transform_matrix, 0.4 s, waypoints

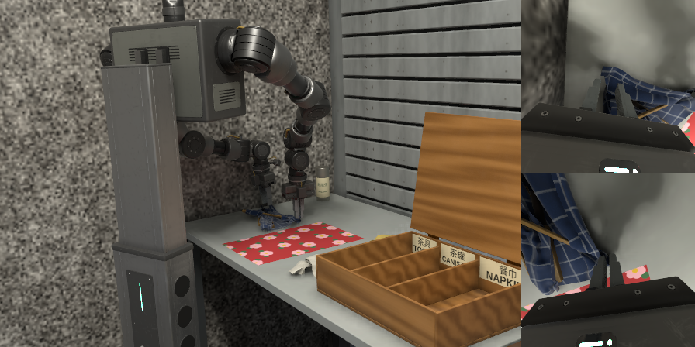R 536 -78 28, 4 4 -100, 82 -58 1, 7. L 596 103 45, 11 -6 -99, -43 -90 0, 28. Base. Camera -1255 -1229 639, 79 58 -21, 58 -81 -6
right matrix: 0.576 0.817 0.039 0.536 0.816 -0.577 0.037 -0.078 0.053 0.011 -0.999 0.028; gripper: 0.007
left matrix: 0.898 -0.426 0.111 0.596 -0.422 -0.905 -0.056 0.103 0.124 0.004 -0.992 0.045; gripper: 0.028
base: 0.000 0.000 0.000

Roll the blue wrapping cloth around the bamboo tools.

left matrix: 0.926 -0.362 0.103 0.594 -0.360 -0.932 -0.042 0.103 0.111 0.002 -0.994 0.054
